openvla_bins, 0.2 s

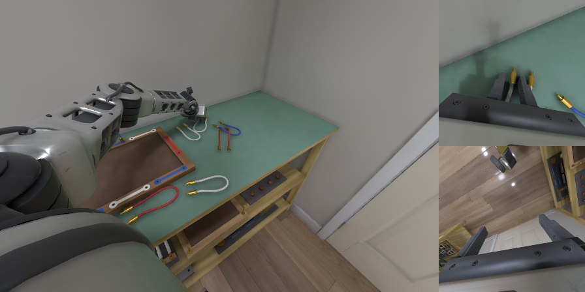R 387 211 131, 0 75 66, -34 -62 70, 110. L -107 -147 839, 10 12 99, 99 10 -12, 29. Base. Head 35 41. Camera 1300, 0 -75 -66

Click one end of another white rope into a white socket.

128 128 128 128 128 128 255 128 128 128 128 128 128 0 128 128 128 128 128
